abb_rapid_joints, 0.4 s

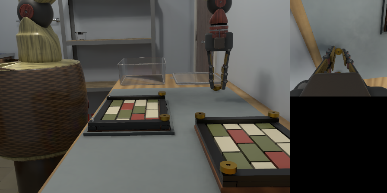R joints 25 35 24 73 0 46 91, 653 -291 75, 2 -1 -100, -90 45 -2, 24. Torso joints 255. Camera 140 -1132 268, 26 93 -24, 96 -28 -3
MoveAbsJ [25.1,35.3,24.2,73.0,0.0,46.0,91.3], vmax, fine, tool0;
g_MoveTo 23.8;
Set_torso [255.5];

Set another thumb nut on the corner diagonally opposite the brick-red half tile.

MoveAbsJ [27.4,21.1,29.2,88.2,0.3,40.9,73.9], vmax, fine, tool0;
g_MoveTo 13.3;
